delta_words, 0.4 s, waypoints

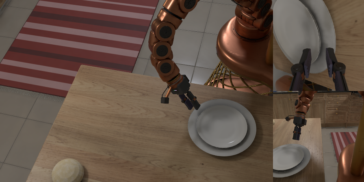R 91 1366 931, 49 81 -33, -67 59 44, 26. Camera 1447, -8 80 60, 99 10 0

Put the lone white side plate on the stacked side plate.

R left 18 up 50 away 12 tipaway 0 open 57
